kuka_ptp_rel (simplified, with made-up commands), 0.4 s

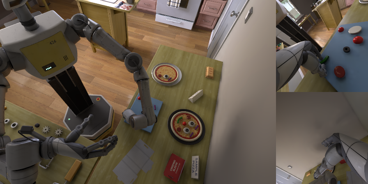R joints 56 40 -21 83 -84 46 -128, 708 -40 1345, -10 98 -17, 99 10 2, 104, tips 9 -10 133, 25 112 135, 7 113 135, -11 113 131. L joints 72 30 -93 48 -68 98 22, 588 170 867, -3 0 -100, 99 -11 -3, 8, tips 17 -33 122, 18 -68 123, 7 -47 80, -11 -43 71. Torso joints 801. Camera 917 -65 1831, -40 37 -84, 67 74 0

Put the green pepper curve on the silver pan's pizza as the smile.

R: PTP_REL {A1 0.03, A2 -0.03, A3 -0.01, A4 -0.07, A5 0.01, A6 0.01, A7 -0.03}
L: PTP_REL {A1 0.03, A2 -0.07, A3 -0.01, A4 -0.24, A5 0.01, A6 0.09, A7 -0.17}
L: GRIP(0.0)
L: SET_thumb({thumb_x 1.8, thumb_y -8.0, thumb_z 0.2})
L: SET_index({index_x 1.2, index_y 8.0, index_z 0.4})
